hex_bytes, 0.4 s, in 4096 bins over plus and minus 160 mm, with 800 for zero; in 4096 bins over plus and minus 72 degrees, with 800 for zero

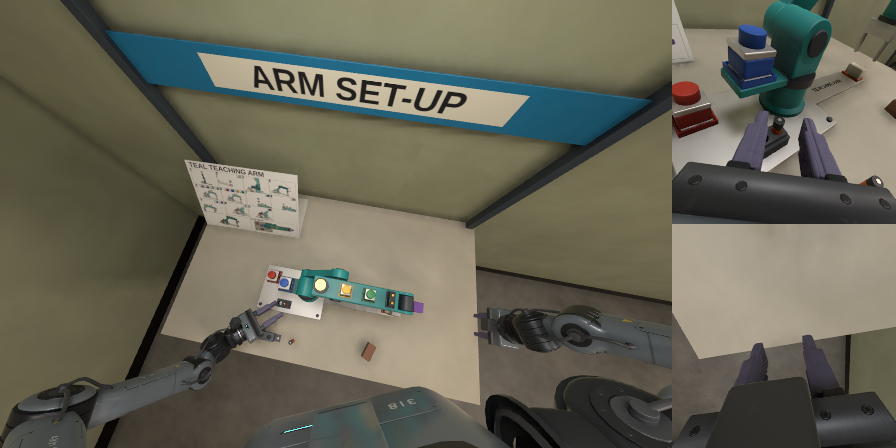R 446 762 -40, 0 100 0, 19 0 98, 42. L -213 865 6, 78 32 53, 58 -6 -81, 36. Base. Camera 1703, 0 93 36, 100 0 0

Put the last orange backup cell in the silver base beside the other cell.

8008008008008008008DF8649D871B84A5975789E1800800800
